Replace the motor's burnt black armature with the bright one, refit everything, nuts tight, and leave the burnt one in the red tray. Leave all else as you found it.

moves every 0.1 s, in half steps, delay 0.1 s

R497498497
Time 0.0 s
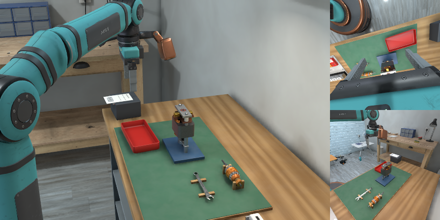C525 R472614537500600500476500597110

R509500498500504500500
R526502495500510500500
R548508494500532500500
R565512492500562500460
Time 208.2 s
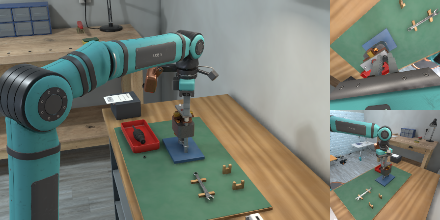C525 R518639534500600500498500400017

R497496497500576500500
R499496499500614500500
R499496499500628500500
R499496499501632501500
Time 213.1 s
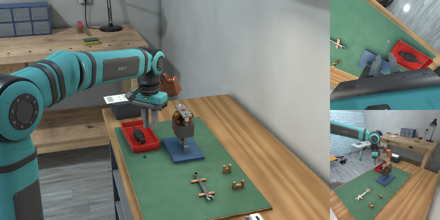C525 R486653531500600500408500539021

R475578496501378501500
R482582495501398501500
R487582498500422500500
R492566497500454500500
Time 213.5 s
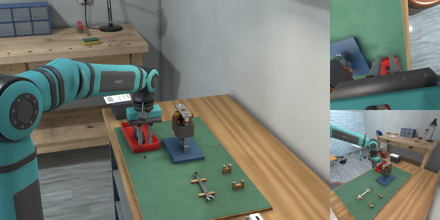C525 R482667531500600500404500471021

R496544498
R497522497
R499510499
hold
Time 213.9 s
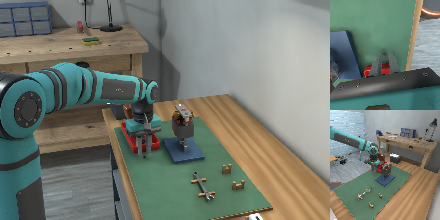C525 R482676531500600500410500457021

hold
hold
R500504497
R500512497
R499518499
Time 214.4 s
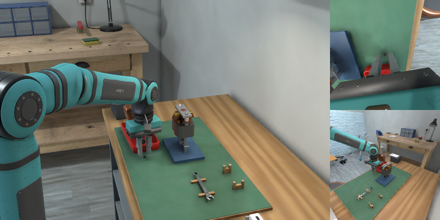C525 R482677531500600500410500457021

R497516497
hold
hold
R499498499
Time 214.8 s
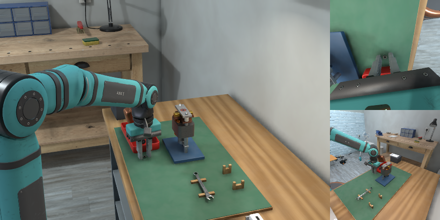C525 R482679531500600500410500457021

R499498499500500500479
hold
hold
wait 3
R499478499500498500500
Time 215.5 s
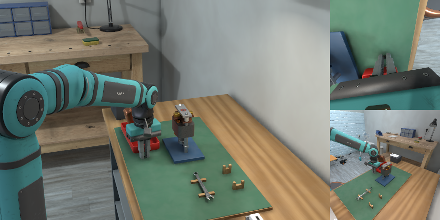C525 R482680531500600500410500457009

R500456500500492500500
R504424502500470500500
R510400505500446500500
R521386511500416500500
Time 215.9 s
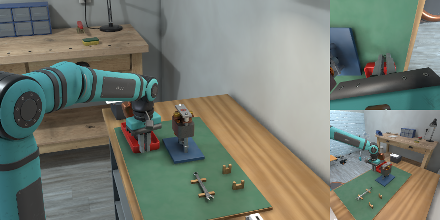C525 R482671531500600500415500448009

R529384517500396500500
R541390525500384500500
R552396531500382500500
R563404537500382500500
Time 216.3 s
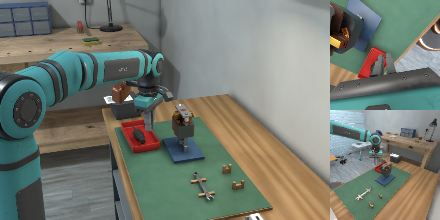C525 R488651535500600501462501407009

R572412543499382499500
R581426550499384499500
R587440553499390499500
R583462552499416499500
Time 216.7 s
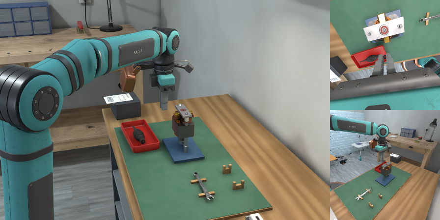C525 R501636543500600500533501406009

R573480544500446497500
R548500529501474499500
R523510514
R507510502
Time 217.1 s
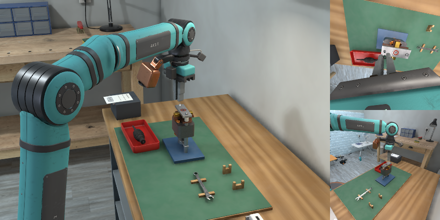C525 R512634551500600500562500421009

R501508499
R500504500500500500500
hold
R499498499
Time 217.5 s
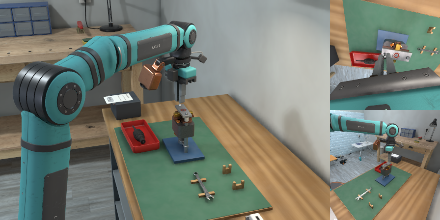C525 R513636551500600500562500421009

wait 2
R499502499
R499508499
R499512499
R499512496
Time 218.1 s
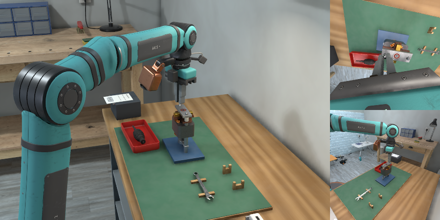C525 R513637551500600500562500421009

hold
hold
R497498497
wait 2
R497498497500544500500
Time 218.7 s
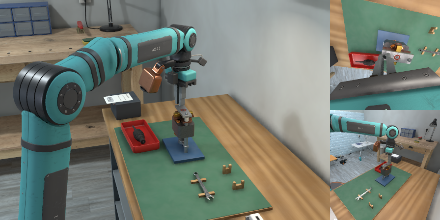C525 R513638551500600501562500421009

R497498497500590500500
R497498497500624500500
R499498499500632500500
R499498499501634501500
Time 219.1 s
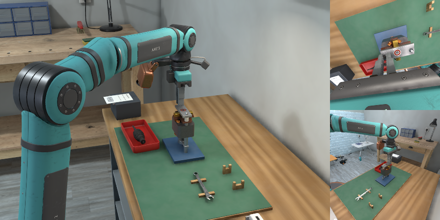C525 R513638551500600500513500401009

R499498499501634501500
R499498499501632501500
R499498499500632500500
R499498499501632499500
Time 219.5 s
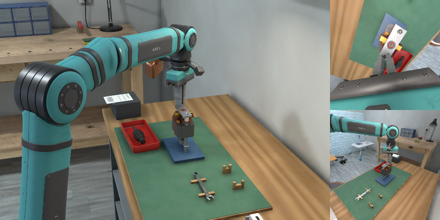C525 R513638551500600500436500423009

R499498499501632499500
R499498499501632499500
R499498499501634499500
R499498499501634499500
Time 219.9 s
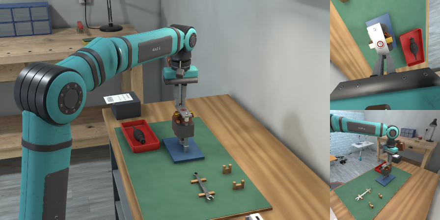C525 R513638551500600500400500494009

R500498497500634500500
R500498497500632500500
R500498497500632500500
R500498497500632500500
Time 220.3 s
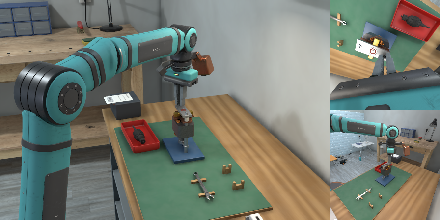C525 R513638551500600500428499569009

R500498497500632500500
R500498497499634499500
R500498497499634499500
R500498497499634499500
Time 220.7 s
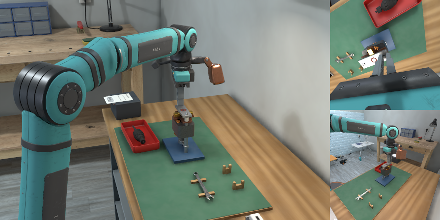C525 R513638551500600501502499600009

R499498496500632500500
R499498496500632500500
R499498496500632500500
R497498497499632501500
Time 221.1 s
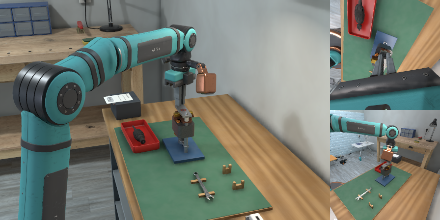C525 R513638551500600501574499567009

R497498497499632501500
R497498497499634501500
R497498497500626500500
R497498497500588500500
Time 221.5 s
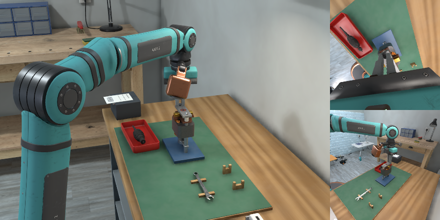C525 R513638551500600500600500491009

hold
hold
hold
hold
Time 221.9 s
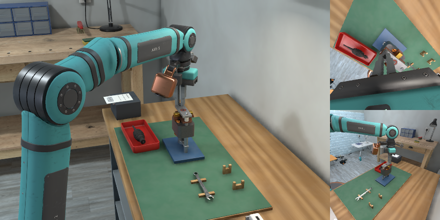C525 R513638551501600500593499463009

R500496497500454500510
R499496499500408500508
R499496499500374500500
R499496499500366500500
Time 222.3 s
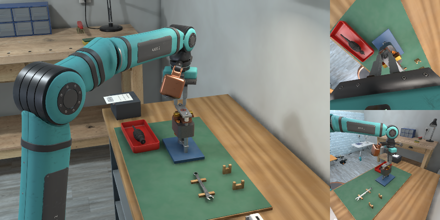C525 R513638551500600500600500496017

R499496499500366500500
R497498497500366500500
R497498497500366500500
R499498496500366500500
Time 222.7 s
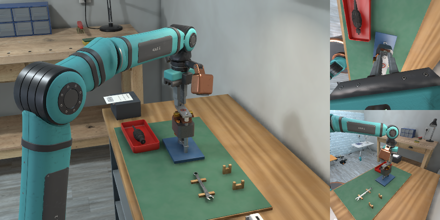C525 R513638551500600500570500571017

R500496497501366499500
R499496499501366499500
R499496499501366499500
R497496497501366499500
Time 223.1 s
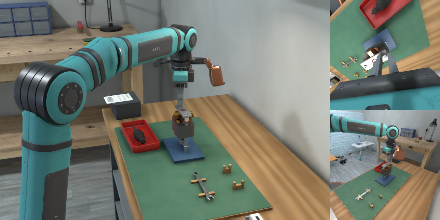C525 R513638551500600500495500600017

R500498497501366499500
R497498497500366500500
R499498499500366500500
R499496499500366500500
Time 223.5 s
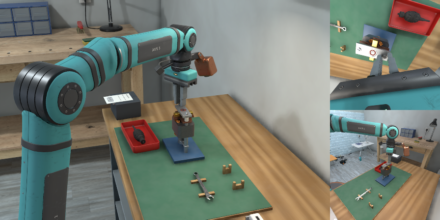C525 R513638551500600500423500564017

R500496497500366500500
R499496496500366500500
R497498497500366500500
R499498499501366501500
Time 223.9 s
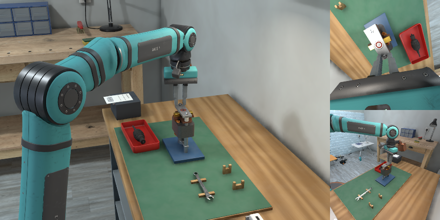C525 R513638551500600500401500486017

R499496499501366501500
R500496497500366500500
R499496496500366500500
R497498497500366500500
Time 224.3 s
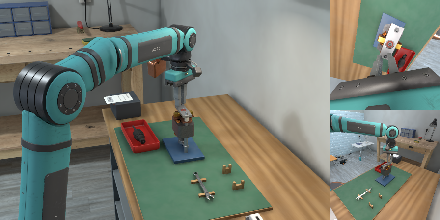C525 R513638551500600500444500417017

R499498499500368500500
R499498499500402500500
R499496499500450500483
R499496499500520500500
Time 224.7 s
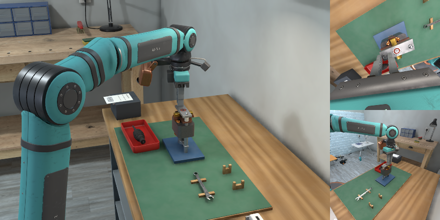C525 R513638551500600501511501401017

R499496499500580500500
R499498499500618500500
R499498499500632500500
R499498499500634500500
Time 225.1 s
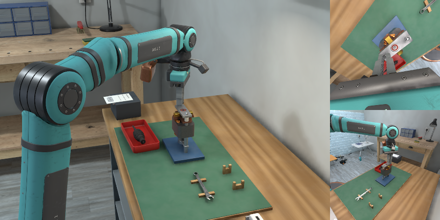C525 R513638551500600500465500406009

R499498499500634500500
R499498499501634499500
R499498499501634499500
R499498499501634499500
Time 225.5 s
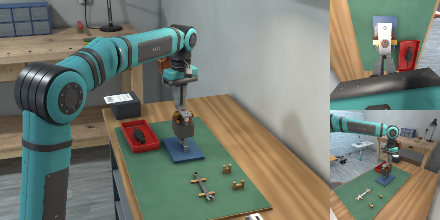C525 R513638551500600500407500462009

R499498499501634499500
R499498499501634499500
R499498499501634499500
R499498499500634500500
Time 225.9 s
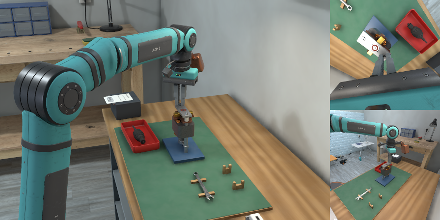C525 R513638551500600500410500543009

R499498499500634500500
R499498499500634500500
R499498499500634500500
R499498499500634500500
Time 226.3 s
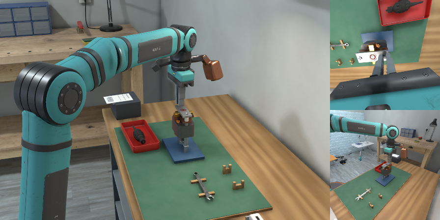C525 R513638551500600500471500596009

R499498499500634500500
R499498499500634500500
R499498499500634500500
R499498499500634500500
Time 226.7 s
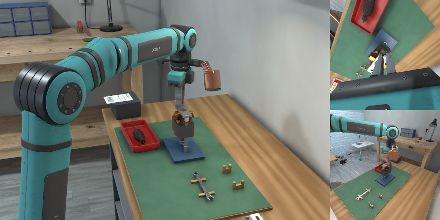C525 R513638551500600500551500586009

R499498499500634500500
R499498499500634500500
R499498499500634500500
R499498499500634500500
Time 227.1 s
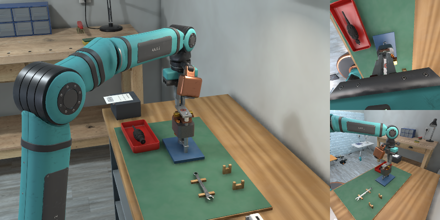C525 R513638551501600500598499520009

R499498499501606501500
R499498499501562501500
hold
hold
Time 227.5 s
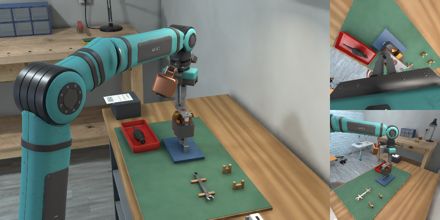C525 R513638551500600500593500464009

hold
R499496499500492500510
R499496499500454500508
R497496497500410500500
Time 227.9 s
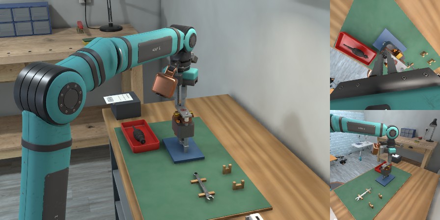C525 R513638551500600500594500466018

R499498496501378499500
R499498496501368499500
R499498499501366499500
R499496499499366499500
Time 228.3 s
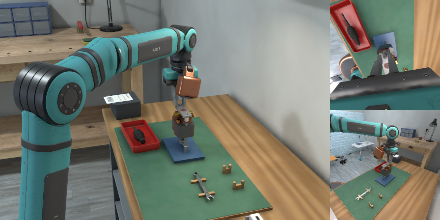C525 R513639551500600500593500536017

R499496499499366499500
R497496497500366500500
R497496497501366499500
R499496496501366499500
